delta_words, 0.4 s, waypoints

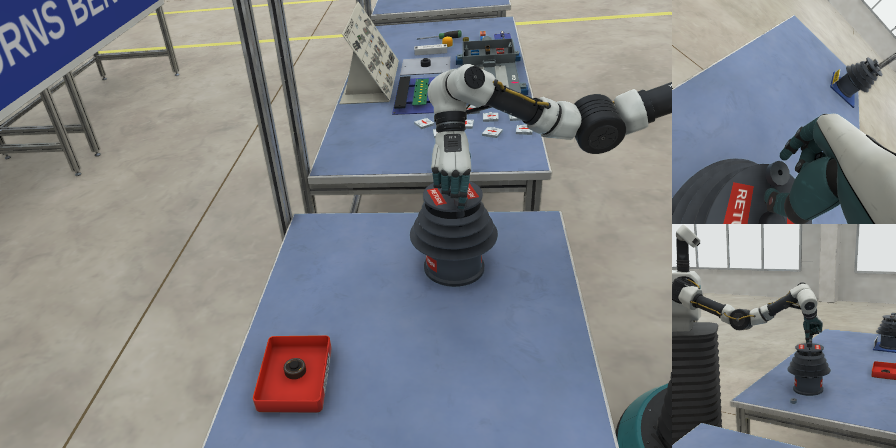R 178 698 1092, 0 100 0, -12 0 -99, 23, tips 15 21 124, 16 73 125, 7 44 74, -10 40 66, -22 39 59. Base. Camera 923, -7 56 83, 99 12 0

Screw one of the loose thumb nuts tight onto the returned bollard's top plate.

R right 0 close 8t500506500i500493500m500500500r500500500l500500500
